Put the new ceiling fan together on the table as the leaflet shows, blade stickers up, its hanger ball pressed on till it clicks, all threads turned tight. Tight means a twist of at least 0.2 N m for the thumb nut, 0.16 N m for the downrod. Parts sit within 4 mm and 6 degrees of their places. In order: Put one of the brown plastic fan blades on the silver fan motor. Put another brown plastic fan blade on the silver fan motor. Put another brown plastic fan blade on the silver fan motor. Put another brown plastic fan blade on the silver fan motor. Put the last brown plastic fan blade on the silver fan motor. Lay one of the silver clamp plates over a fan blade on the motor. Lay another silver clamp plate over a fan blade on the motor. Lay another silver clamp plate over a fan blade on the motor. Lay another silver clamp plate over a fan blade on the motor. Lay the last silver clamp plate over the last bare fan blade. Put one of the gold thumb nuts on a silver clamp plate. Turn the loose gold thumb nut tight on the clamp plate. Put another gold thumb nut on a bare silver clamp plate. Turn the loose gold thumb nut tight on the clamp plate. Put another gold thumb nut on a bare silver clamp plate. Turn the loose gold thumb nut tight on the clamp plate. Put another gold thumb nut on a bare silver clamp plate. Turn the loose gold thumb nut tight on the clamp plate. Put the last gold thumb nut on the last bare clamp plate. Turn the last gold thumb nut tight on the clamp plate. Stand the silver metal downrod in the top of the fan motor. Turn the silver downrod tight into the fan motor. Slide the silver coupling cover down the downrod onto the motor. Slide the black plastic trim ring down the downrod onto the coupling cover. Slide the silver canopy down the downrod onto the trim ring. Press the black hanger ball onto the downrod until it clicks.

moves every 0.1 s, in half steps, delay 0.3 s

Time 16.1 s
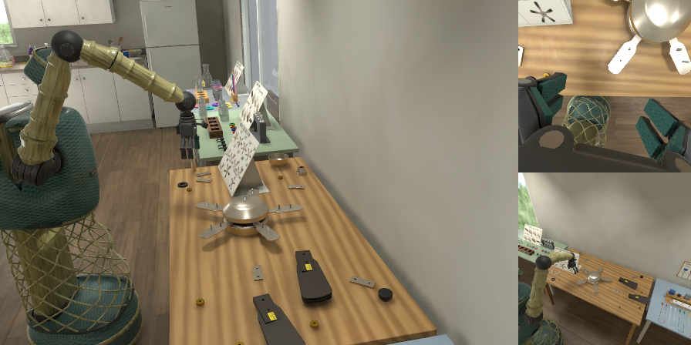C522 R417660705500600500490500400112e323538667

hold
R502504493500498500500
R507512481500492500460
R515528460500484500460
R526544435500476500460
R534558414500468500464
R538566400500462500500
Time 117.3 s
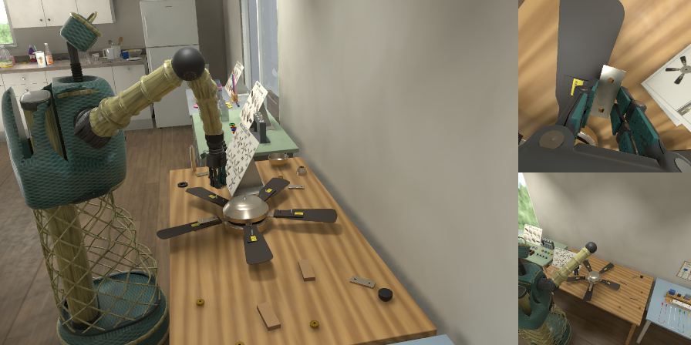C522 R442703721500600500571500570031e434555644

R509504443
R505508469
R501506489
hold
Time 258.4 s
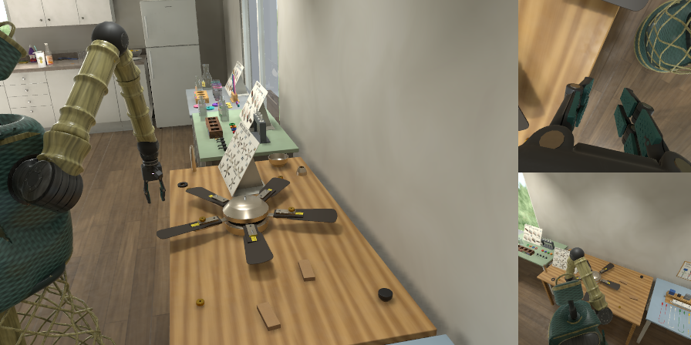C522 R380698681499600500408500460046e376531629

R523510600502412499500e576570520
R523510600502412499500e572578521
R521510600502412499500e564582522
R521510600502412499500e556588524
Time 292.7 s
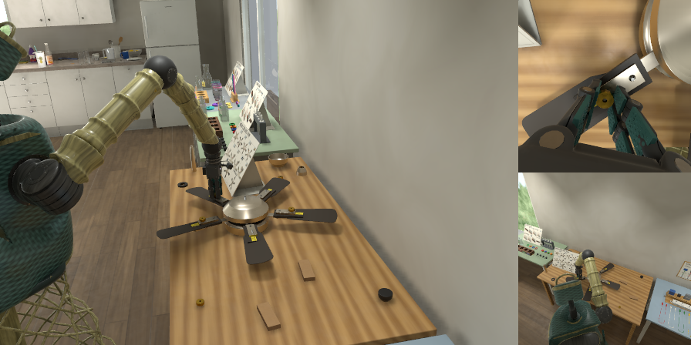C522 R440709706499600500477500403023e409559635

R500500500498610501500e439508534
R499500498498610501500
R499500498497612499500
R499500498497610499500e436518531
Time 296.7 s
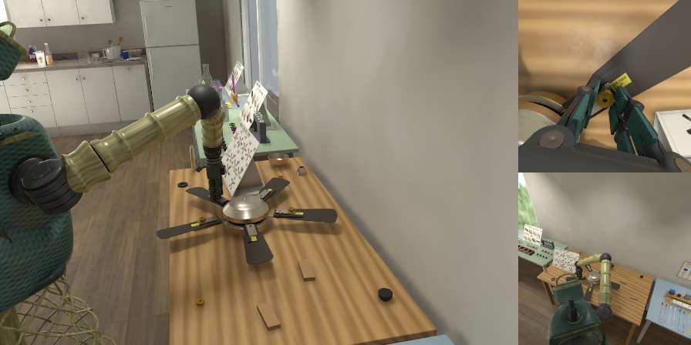C522 R441709706500600499510501600025e448581609

R498500501500582500500
R498500501500608500500
R498500501500616500500
R499500503500618500500
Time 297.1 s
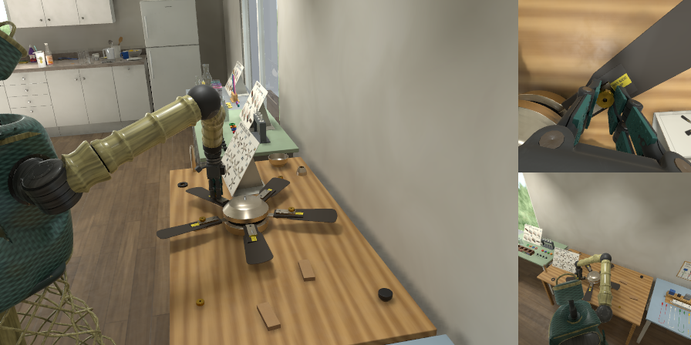C522 R441709706500600500518500598024e447579610

R499500503499618498500
R499500503499616498500
R499500503500616500500e446472536
R501500502500618500500
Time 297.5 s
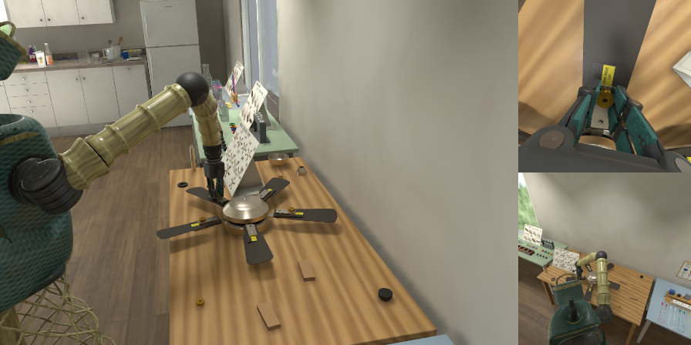C522 R441709706499600500585500552024e438570617

R501500504500618500500
R501500504499618498500e439480540
R501500504499618498500
R501500502499618498500
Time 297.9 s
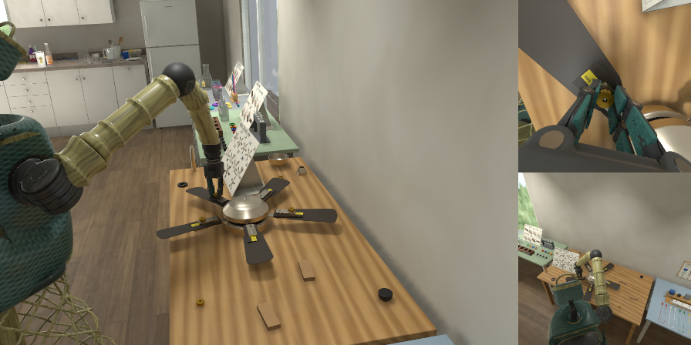C522 R440709706499600500595501469023e426564625

R501500502499616498500
R503500501499608498500
R503500501499598498500e452498528
R503500501499594498500
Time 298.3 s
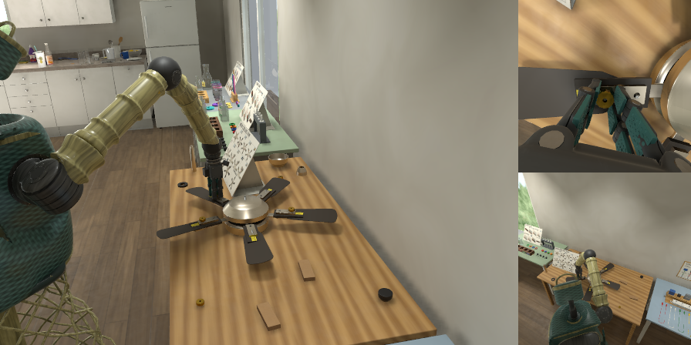C522 R440709706499600500536500407023e413560633

R502500499499602498500
R502500499499612498500e439506534
R500500500497618499500
R501500497497616499500
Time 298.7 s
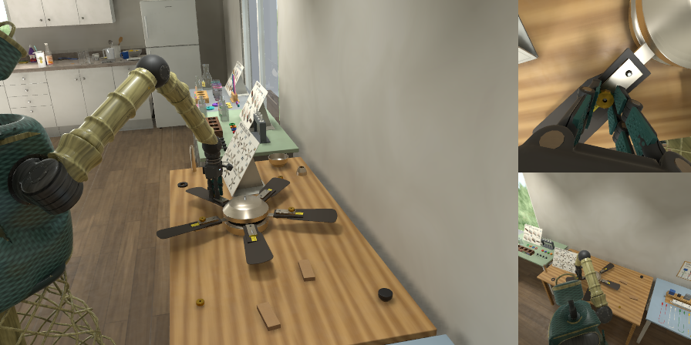C522 R440709706499600500461500408023e402559639

R499500498497616499500
R499500498497610499500
R500498500500486500500
hold
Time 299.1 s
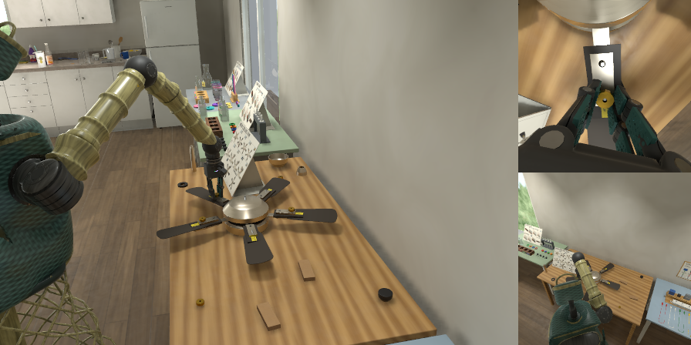C522 R441709706500600500405500469023e389561646

R500498500
hold
hold
R498498501500522500500e507498496
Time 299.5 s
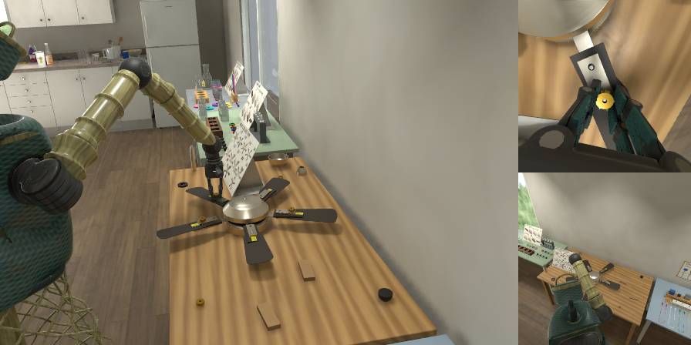C522 R441709706500600500401500486023e385562648

R500498500500548500500e501498497
R498498501502558499500
R498498501500554500500
R499498503501544502500
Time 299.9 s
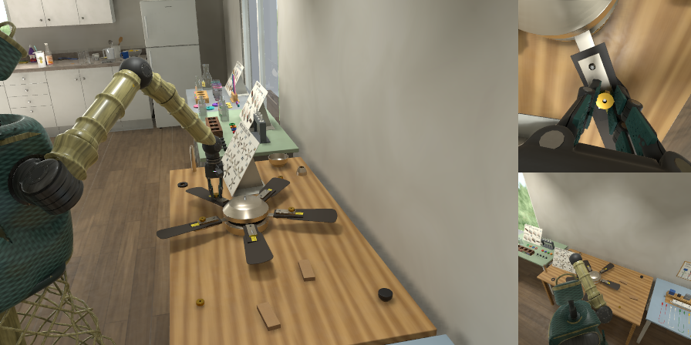C522 R441709706500600500400500490023e386561648

R498498501500536500500
R498498501502528499500
R498498501500520500500
R498498501501514502500
